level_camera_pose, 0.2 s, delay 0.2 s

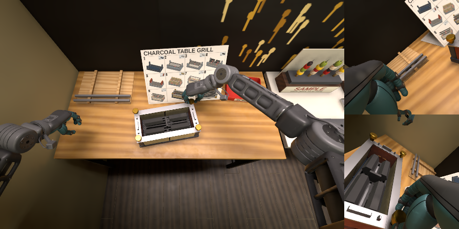R 97 686 377, -2 100 1, -100 -3 7, 21, tips 15 29 125, 24 65 125, 7 65 125, -10 43 56. L -408 630 221, 0 100 0, -17 0 -99, 24, tips 15 -27 124, 24 -67 125, 6 -66 125, -10 -40 66. Base. Head 1 66. Camera 824, 0 91 40, 100 0 0
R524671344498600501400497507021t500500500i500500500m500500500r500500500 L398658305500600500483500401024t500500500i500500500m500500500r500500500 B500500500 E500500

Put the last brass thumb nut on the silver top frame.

R525672344498600500400498507006t501515496i499494498m499493497 Lt500499500
